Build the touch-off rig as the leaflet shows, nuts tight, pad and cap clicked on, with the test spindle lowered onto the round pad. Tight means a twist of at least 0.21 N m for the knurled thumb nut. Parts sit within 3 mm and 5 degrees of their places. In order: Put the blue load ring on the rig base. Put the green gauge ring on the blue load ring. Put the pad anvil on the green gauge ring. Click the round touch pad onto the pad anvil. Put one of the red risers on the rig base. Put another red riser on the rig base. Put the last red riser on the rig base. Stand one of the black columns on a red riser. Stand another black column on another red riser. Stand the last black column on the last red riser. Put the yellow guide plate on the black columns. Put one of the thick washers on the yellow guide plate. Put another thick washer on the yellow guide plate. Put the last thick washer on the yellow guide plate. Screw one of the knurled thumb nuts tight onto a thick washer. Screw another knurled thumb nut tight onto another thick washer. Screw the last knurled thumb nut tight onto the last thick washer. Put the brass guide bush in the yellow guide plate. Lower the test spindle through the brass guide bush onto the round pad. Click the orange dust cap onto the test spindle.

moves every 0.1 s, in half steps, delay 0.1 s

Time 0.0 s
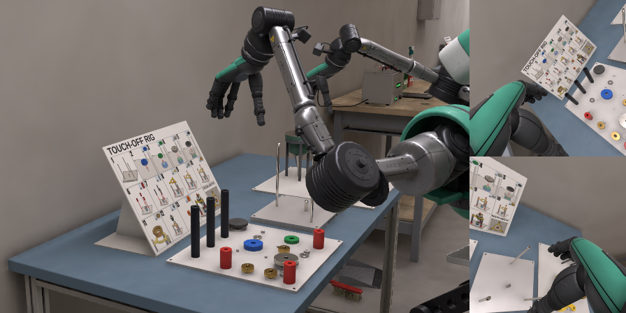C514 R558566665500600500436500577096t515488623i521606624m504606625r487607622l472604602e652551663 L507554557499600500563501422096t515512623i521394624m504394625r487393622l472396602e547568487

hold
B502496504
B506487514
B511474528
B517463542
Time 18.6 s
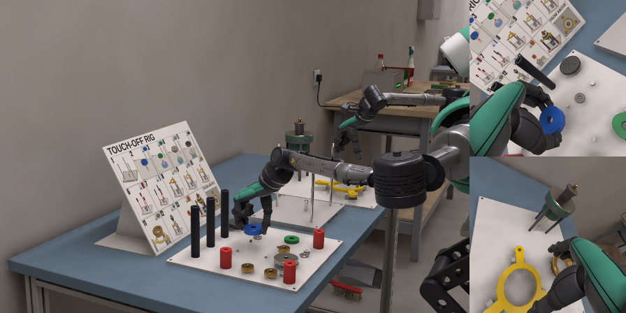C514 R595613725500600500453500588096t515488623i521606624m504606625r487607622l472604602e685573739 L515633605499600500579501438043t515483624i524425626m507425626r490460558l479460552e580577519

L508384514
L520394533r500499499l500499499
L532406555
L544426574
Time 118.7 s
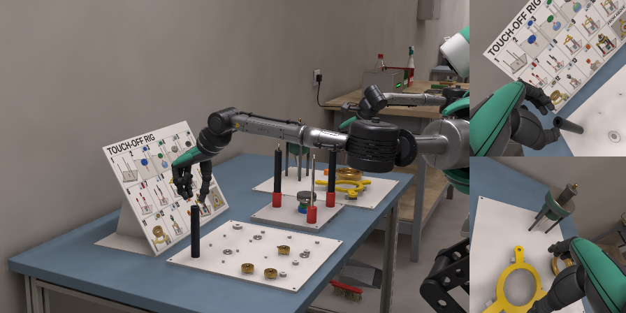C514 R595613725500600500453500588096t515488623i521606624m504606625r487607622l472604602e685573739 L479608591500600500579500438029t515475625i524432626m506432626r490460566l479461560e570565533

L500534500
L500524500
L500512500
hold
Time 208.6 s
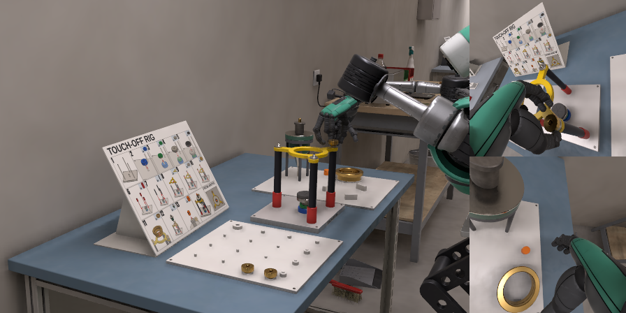C514 R600617776515594471456533584096t515475616i521619616m504620617r488620614l472615594e684563739 L575593684499600500597501524043t515482624i524424625m506424625r490459566l478461559e579540607

hold
L501498499500500500500
hold
hold
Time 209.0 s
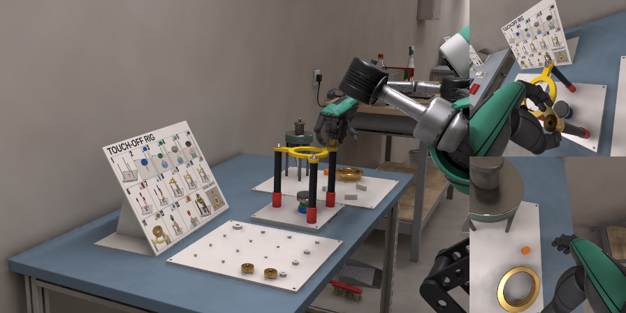C514 R600617776515595471456533584096t515475616i521619616m504620617r488620614l472615594e684563739 L575593683499600499595501530043t515482624i524424625m506424625r490459566l478461559e580542609

L506502500t500497500i500504500m500504500
L508506500
L507504499501502499500t500497500m500504500
L504502499t500497500i500504500m500504500
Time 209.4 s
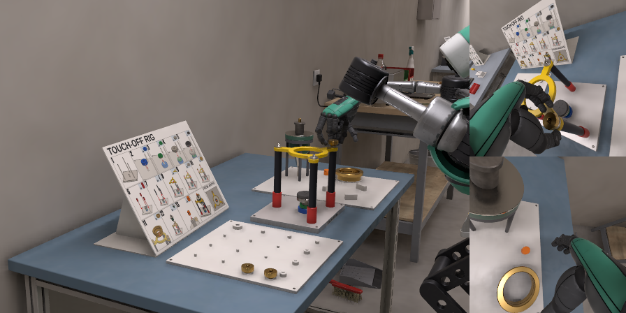C514 R600617776515595471456533584096t515475616i521619616m504620617r488620614l472615594e684563739 L576594684499600499595501530038t515480624i524427625m506427625r490459566l478461559e580542609

L501500499500500500500t499497500m500504500
L500500500t499497500i500503500m500504500
Lt500497500i500503500m500504500
Lt500496500i500503500m500504500
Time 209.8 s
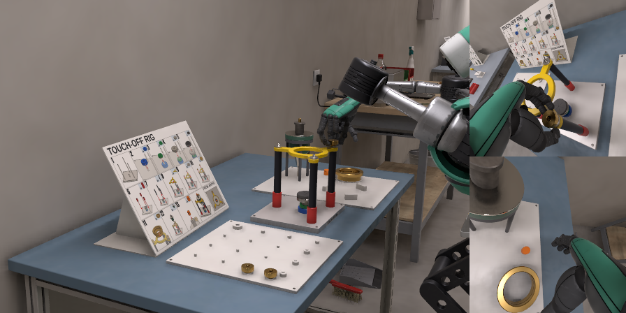C514 R600617776515595471456533584096t515475616i521619616m504620617r488620614l472615594e684564739 L576594684500600500596500529031t515477624i524431625m506431625r490459566l478461559e580542609

Li500503500m500504500
Lt500496500i500503500m500499500
Lt500501500i500503501
Lt500499500i499499501m500501500
Lt501482495i498507498m500510497r500500499l501500499
Lt503467488i497515494m500517493r500500497l501500497
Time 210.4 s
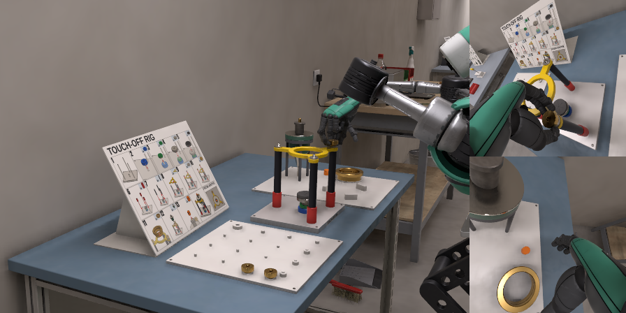C514 R600617776515595471456533584096t515475616i521619616m504620617r488620614l472615594e684563739 L576594684500600500596500529026t515474624i524434626m506433626r490459566l478461559e580542609

hold
Lt504467486i498516494m499517492r500500497l501500497
Lt504466485r500500497l501500498
Lt504465485m499518492l501500498
Li498517494r500500497l500500498
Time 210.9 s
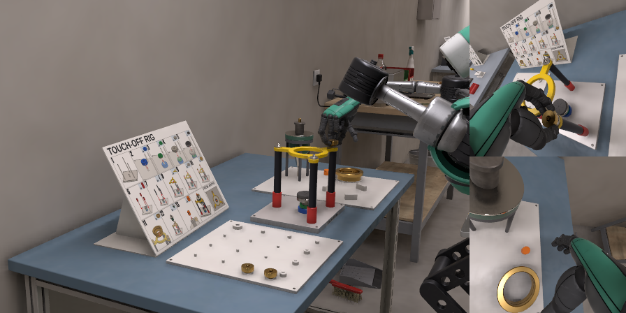C514 R600617776515594471456533584096t515475616i521619616m504620617r488620614l472615594e684564739 L576594684500600500596500529021t515471624i523435625m506435625r490460562l479461556e580542609

Lt504464484l500500498
Lt504463483m500519491r500499497l500500498
L500498500500504500500t504462482i497518493m500520491r500499497l500499498
L500498500500520500500t505461481m499520490e498482483
L500498500500540500500t505459479i496520492m498522489r500499498l500499499e494470467
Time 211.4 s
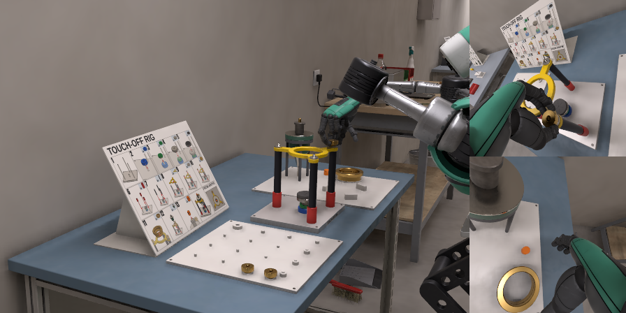C514 R601617776515595471456533584096t515475616i521619616m504620617r488620614l472615594e684564739 L576594684500600499596500528021t515471624i525436625m507435625r490459558l479461552e580542609

L500498500500550500500t505456476i496521491m498523488l500499499
L499498501500552500500i496522491r500499499
L499498501500552500500t501457477m501521489r500498499l500499500
L497498500500552500500t499458477l500499500
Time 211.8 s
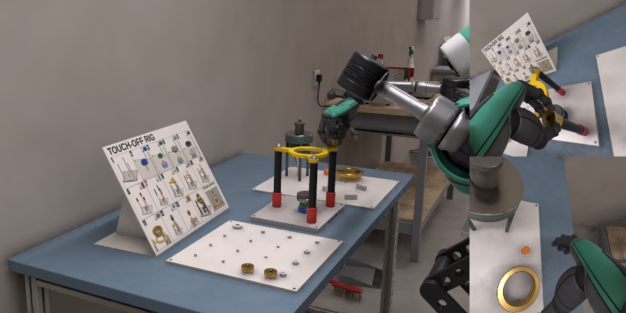C514 R601617776515594471456533584096t515475616i521619616m504620617r488620614l472615594e684563739 L577595684500600499600500497018t520470623i523435625m502437624r490458556l478459551e577538602

L497498500501552499500
L497498500501554499500t495459477i498524490
L497496500500554500500t493460478
L499496501501550501500t490461478
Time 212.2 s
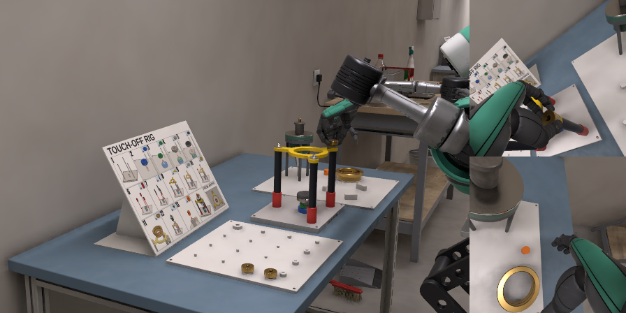C514 R601617776515595471456533584096t515475616i521619616m504620617r488620614l472615594e684563739 L577595683500600499594500466015t525468623i523435625m500440624r490457556l478458551e572540593

L497496500501538501500t489462479m505519489
L497496497501526499500t488463479i496520492m506521488
L496496496499520499500t486464479i497517492
L492498488500516500500t497467480i498512494m497522489
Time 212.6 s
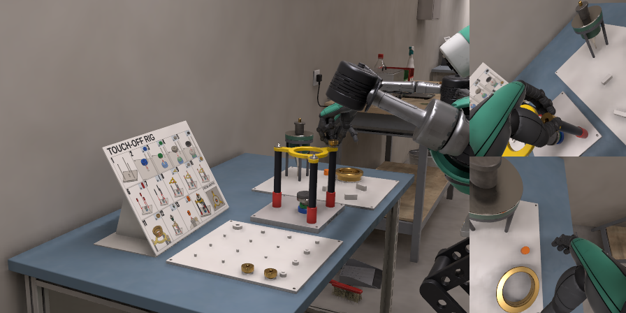C514 R601617776515594471456533584096t515475616i521619616m504620617r488620614l472615594e684563739 L577594685499600500579501438010t526464622i524441623m507436625r490457556l478458551e569542588

L492498483500516500500t498476486i498515494m500524488
L492498483500518500500
L496498487499530499500i497518493m495524488
L496498487499542499500t494476484i496520491m496526487
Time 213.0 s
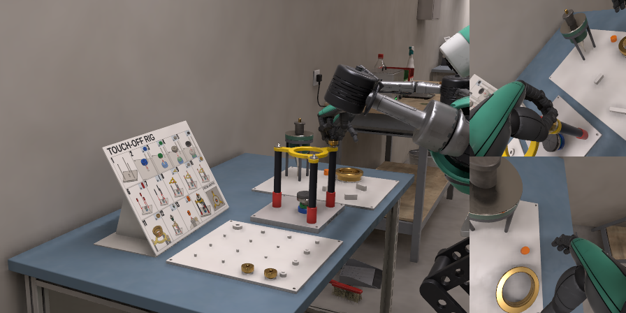C514 R601617776515594471456533584096t515475616i521619616m504620617r488620614l472615594e684563739 L577594685499600500569501428000t528449616i523443623m509438624r490457556l478458551e567544585

L498500486499548499500t494475484e487520466
L498500486500550500500m497525487e488520470
L498498486500550500500t494475484i491521491m498525487e489520474
L499498484499550499500i490523490
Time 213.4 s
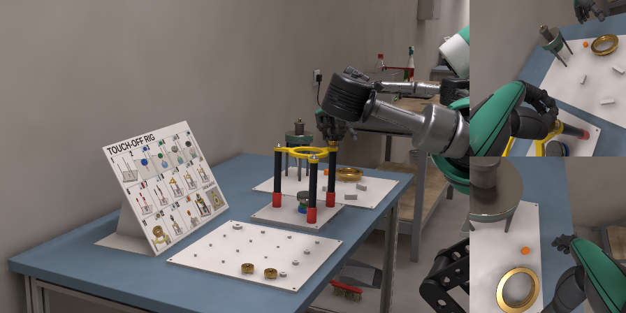C514 R600617777515594471456533583096t515475616i521619616m504620617r488620614l472615594e684564739 L577594686499600500545500410000t529447617i529443624m506442625r490457556l478458551e565548580

L499500484499550499500t493475483m498524486
L502500484499552499500t494477484i494527488
L502500484499552499500i492528487m498522486
L503500483499552499500i493529487
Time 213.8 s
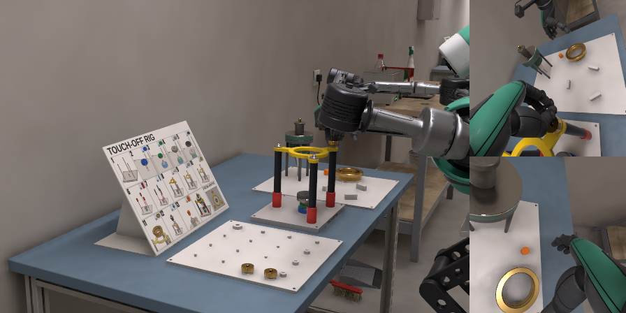C514 R600617777515594471456533583096t515475616i521619616m504620617r488620614l472615594e684564739 L576594686499600500505500400000t528443616i526439626m506447624r490457556l478458551e563554578

L503500483499552499500m498521487
L503500483499552499500t495479485i493531486
L505500482499552499500e499522517
L505500482499552499500m498519487e502516523
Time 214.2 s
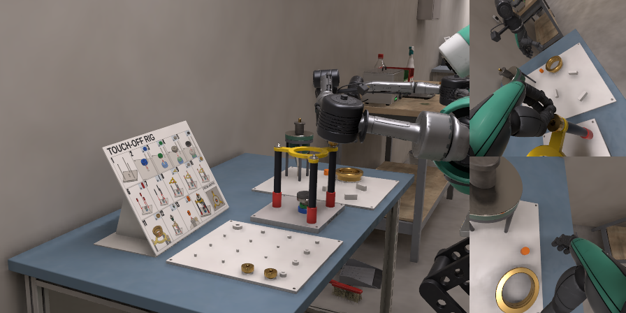C514 R600617777515594471456533583096t515475616i521619616m504620617r488620614l472615594e684564739 L576594686499600501468500405000t526441615i524437627m506450624r490457556l478458551e562561580

L505500482499552499500i494533485
L503500480497552500500
L503500480497552500500
L502500479497550500500
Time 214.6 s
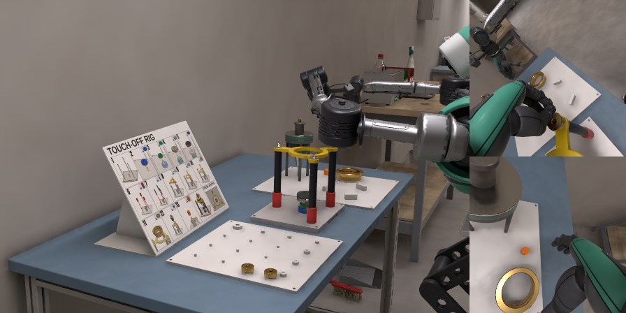C514 R600617777515594471456533583096t515475616i521619616m504620617r488620614l472615594e684563739 L577594686499600501436500423000t524440615i524436627m506454622r490457556l478458551e563564587

L501500480500532500500m499514489
Lt499481486m499513490
L499498479
L499498479497502500500
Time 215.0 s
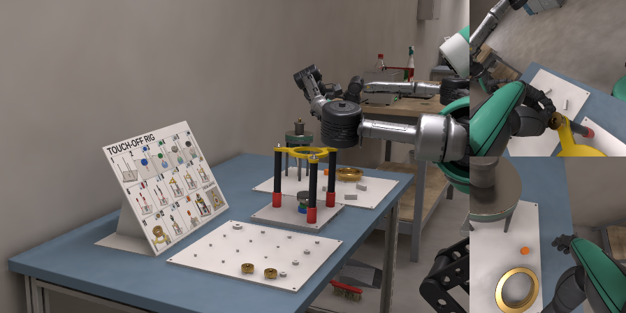C514 R601618777515594471456533583096t515475616i521619616m504620617r488620614l472615594e684563739 L577594687499600502420500440000t522439615i524436627m505457621r490457556l478458551e565566593

hold
hold
L499496479t499482486i494531487m499512491
L499492479t497495496i496524491m500502496r500501502l500501501
Lt494522507i498505497m501483503r500503506l501501503
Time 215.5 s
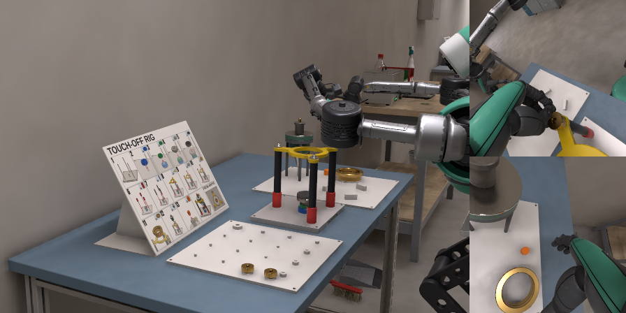C514 R600618777515594471456533583096t515475616i521619616m504620617r488620614l472615594e684563739 L577594686499600501420500440000t522439615i525436627m505457621r490457556l478458551e565565593

Lt493541510i499490499m501474504r500503508l501503506
Lt493546510i500490498m501469504r500502507l501502507
Lt495552510m500479502
Lt498556508i500496500m500492501r500500502
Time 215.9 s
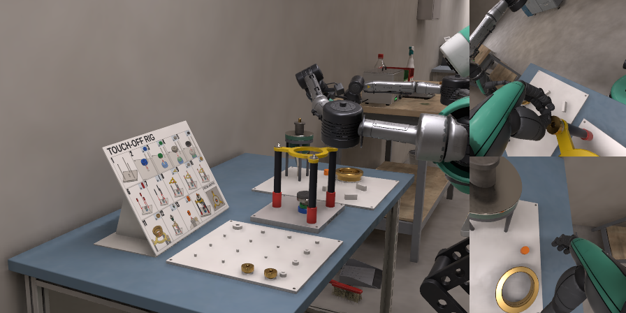C514 R601617777515594471456533584096t515475616i521619616m504620617r488620614l472615594e684563739 L579594686499600501419500441000t516445615i524429626m506432625r490460563l479461557e565565593

L477496481500492500500t500560506m500499500l500500501
L472496479499458501500t501560505r500500501e487486457
L470498476499424501500t500558505e482476429
L468500475497404500500t500557504e485468420
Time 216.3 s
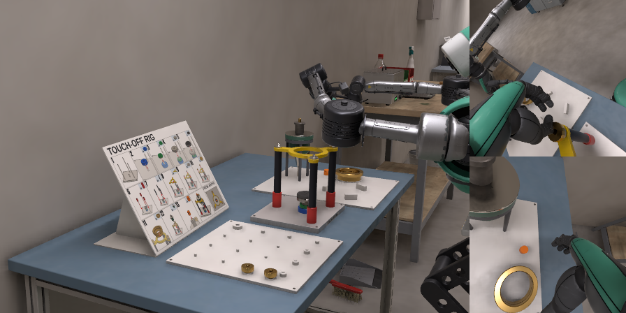C514 R602617777515594470456533583096t515475616i521619616m504620617r488620614l472615594e684563739 L581593687499600501422500438015t515454617i524425626m506424625r490460565l479461559e564564591

L470502471499400499500t502558504e492458430
L475508471499400499500t503555503
L496510493501402499500t501505500
L505498506500402500500t498479502
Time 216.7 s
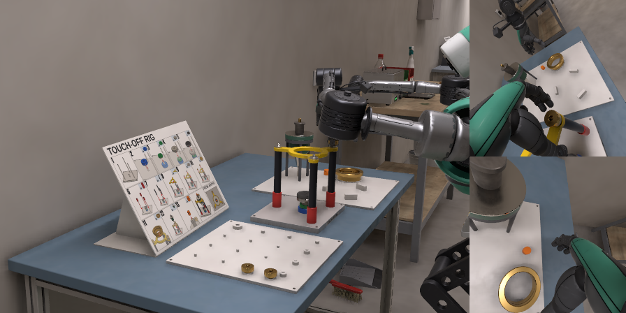C514 R600617775515595471456533583096t515475616i521619616m504620617r488620614l472615594e683564739 L576593683499600499477499403063t517503623i524425626m506424625r490460566l479461559e562556577

L508498509500402500500t496474502e521440522
L504498502500402500500t498482500e526442539
L500498497500402503500
L497500497500402503500
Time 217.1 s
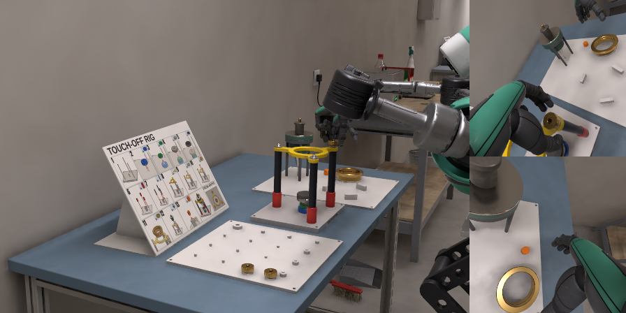C514 R601617776515594471456533584096t515475616i521619616m504620617r488620614l472615594e684563739 L577593684500600499553499415045t515485625i524425626m506424625r490460566l479461559e566545580

L499498501499402501500e540464578
L501500501499402501500
L504498502499402501500
L503500500499402501500e546498583
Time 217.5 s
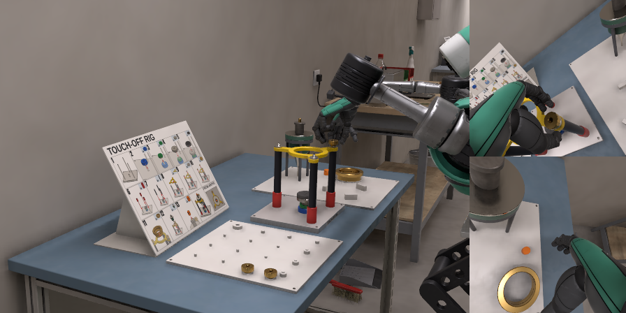C514 R600617776515595471456533584096t515475616i521619616m504620617r488620614l472615594e684564739 L576593684500600500595500469042t515482624i524425626m506424625r490460566l479461559e573538594

L501500499497408500500
L501500499497442500500e524516549
L503500500499478499500
L501500499500496500500
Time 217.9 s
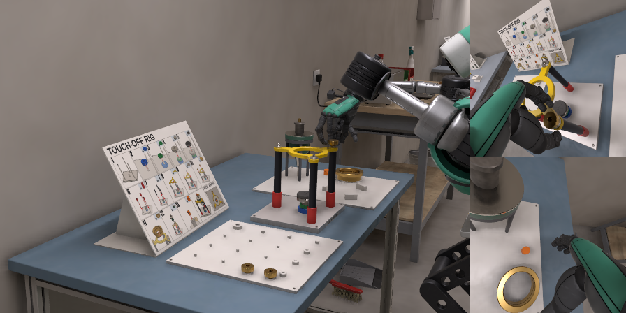C514 R600617776515595471456533584096t515475616i521619616m504620617r488620614l472615594e684564739 L576593684500600500596500527042t515482624i524425626m506424625r490460566l479461559e581539608

hold
hold
L500502500i500504499m500503500
L500506500t500497500i500507499m500505500e494512503
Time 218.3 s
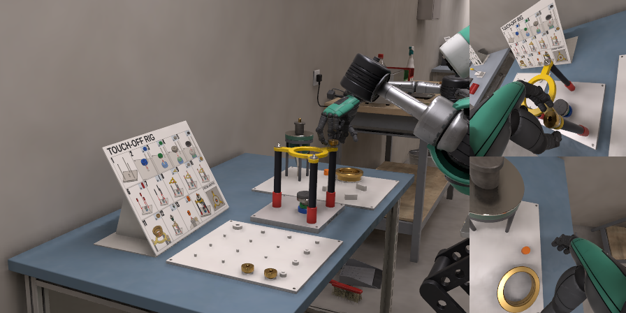C514 R600617776515595471456533584096t515475616i521619616m504620617r488620614l472615594e684564739 L576593684500600500596500529042t515482624i524425626m506424625r490460566l479461559e581540609

Li500506500e493514501
Lt500496500i500504500m500505500
Lt500496500i500504500m500505500
Lt499496500i500505500m500505500
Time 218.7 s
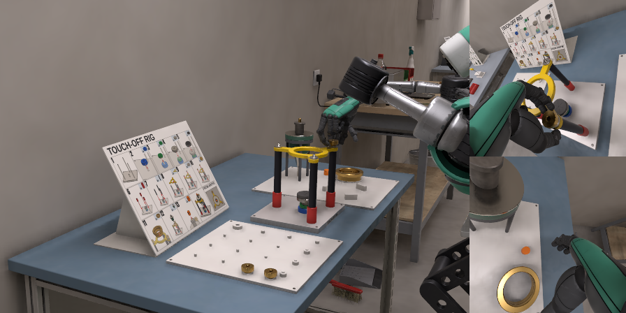C514 R600617776515594471456533584096t515475616i521619616m504620617r488620614l472615594e684563739 L576594684500600500596500529033t516479624i524432625m506430625r490460566l479461559e580542609

Lt499496500m500505500
Lt500496500i499500500m500502500
Lt500496500m500499500
Lt501492498i499506498m500505498
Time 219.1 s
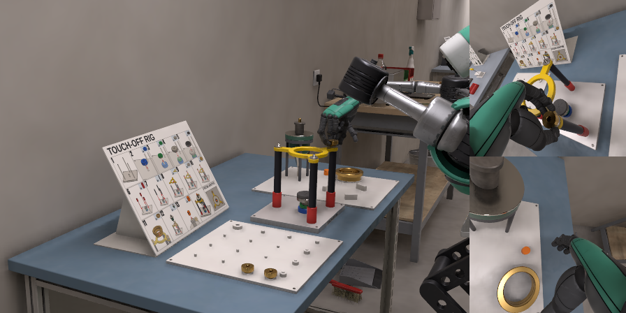C514 R600617776515595471456533584096t515475616i521619616m504620617r488620614l472615594e684563739 L576594684500600500596500529026t515475624i524434626m506434626r490460566l479461559e580541609

Lt502474491i498516495m499514494r500499498l500499498
Lt505460481i497524491m499523489r500500497l501500497
Lt506456477i496525490m499524488l501499497
Lt506456477i496525490m498524488r500500497l501499498
L500498500500504500500r500500497l500500498
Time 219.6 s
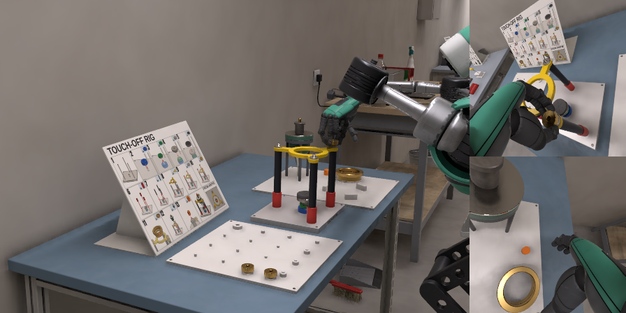C514 R600617776515595471456533584096t515475616i521619616m504620617r488620614l472615594e684563739 L576594684500600500596500529021t515472624i523436625m505436625r490460563l479461557e580542609

L500498500500520500500i497527489m505519490l500500498
L499498501500540500500t504456477r500500497l500500498
L498498504500550500500t502456476i491523490m499521489l500499498
L500500506500550500500i488518492r500499497l500499498
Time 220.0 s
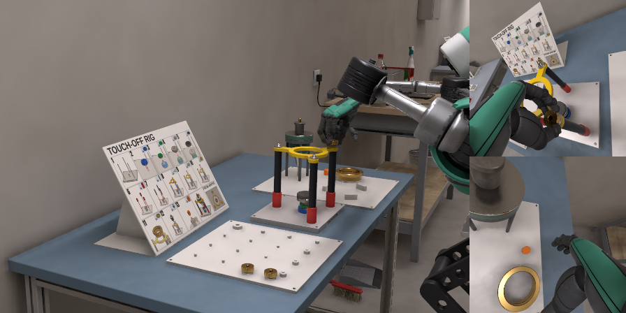C514 R600617776515595471456533584096t515475616i521619616m504620617r488620614l472615594e684563739 L576594683500600499599500512018t520473624i532442624m510437625r491460560l479460554e578541606

L503500503500540500500
L504500496500528500500i498522490l500499498
L502500493500520500500m495524488r499499499
L502498493500518500500e493494481
